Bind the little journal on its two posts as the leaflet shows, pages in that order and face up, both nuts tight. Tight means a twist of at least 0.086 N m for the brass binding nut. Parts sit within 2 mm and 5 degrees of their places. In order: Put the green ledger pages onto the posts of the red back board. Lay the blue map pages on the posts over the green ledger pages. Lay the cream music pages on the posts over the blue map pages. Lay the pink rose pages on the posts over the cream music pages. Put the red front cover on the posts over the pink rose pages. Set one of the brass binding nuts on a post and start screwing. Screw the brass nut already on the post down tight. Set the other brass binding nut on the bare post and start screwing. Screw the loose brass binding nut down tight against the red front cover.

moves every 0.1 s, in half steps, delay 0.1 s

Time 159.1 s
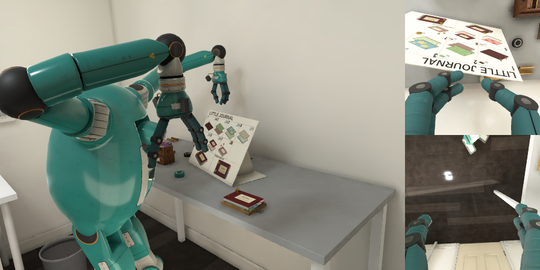C514 R479558425500600500576500565126t500425646i512574647m488574647e413515393 L523557638499600500444499583027t500522645i512478647m488478647e456519660

B490507425
B490507428
B491506434
B492506441
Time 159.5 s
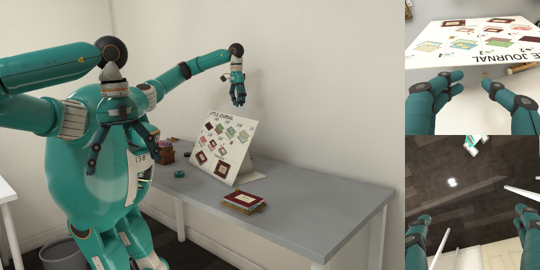C514 R449558417500600500589500545126t500425646i512574647m488574647e378515401 L541557614499600500465499594027t500522645i512478647m488478647e481519651

B493505450
B494504459
B495503469
B497501480
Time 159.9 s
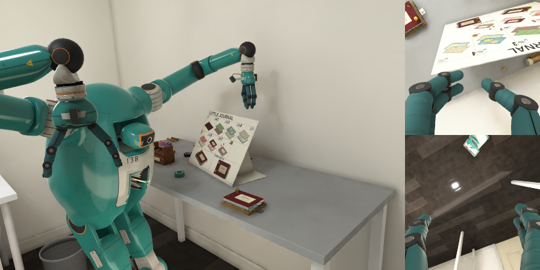C514 R428558415500600500595500531126t500425646i512574647m488574647e356515411 L550557595499600501480499598027t500522645i512478647m488478647e496519641

hold
hold
hold
hold
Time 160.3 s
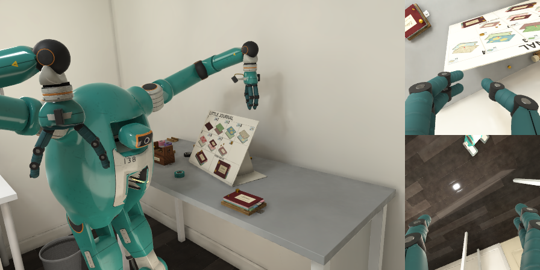C514 R423558415500600500596500528126t500425646i512574647m488574647e351515413 L551557591499600501483499599027t500522645i512478647m488478647e499519639

hold
hold
hold
L502500522
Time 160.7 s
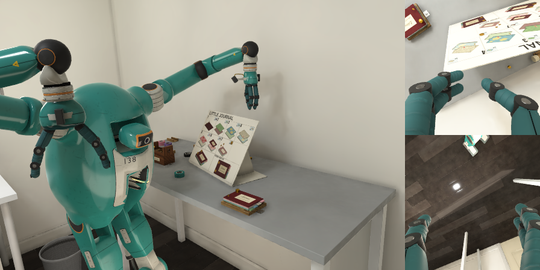C514 R423558415500600500596500528126t500425646i512574647m488574647e351515413 L551557591499600500483499599027t500522645i512478647m488478647e499519639

L506502546
L508502571
L511502591
L513500608
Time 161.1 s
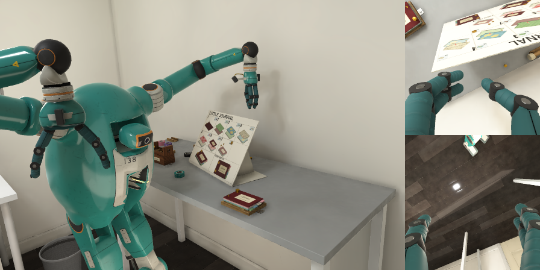C514 R423558415500600500596500528126t500425646i512574647m488574647e351515413 L553557600499600500483499599027t500522645i512478647m488478647e495518642

L515502619
L514514622500498500500
L514532610
L510566582
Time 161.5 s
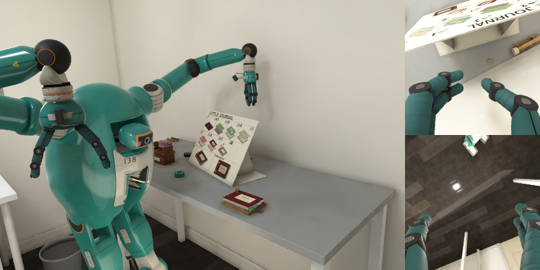C514 R423558415500600500596500528126t500425646i512574647m488574647e351515413 L556559624499600500483500598027t500522645i512478647m488478647e487516648

L505600552
L502620529
L501624521
L501626516
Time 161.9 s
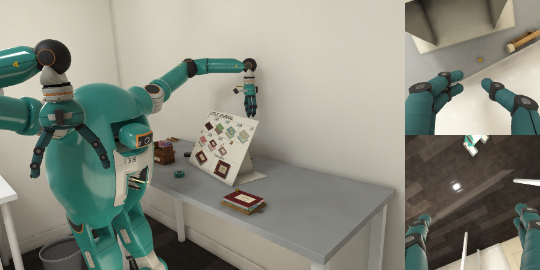C514 R423558415500600500596500528126t500425646i512574647m488574647e351515413 L557578638499600500482500598027t500522645i512478647m488478647e484516649

L501624516
L501622516499498498500
L500616519
L500598519
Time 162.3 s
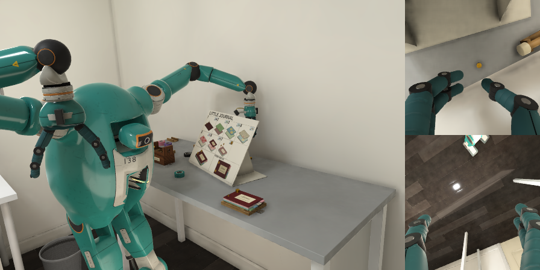C514 R423558415500600500596500528126t500425646i512574647m488574647e351515413 L558605641499600500482500598027t500522645i512478647m488478647e489521648

L500582519
L501558516
L500538512
L500518507
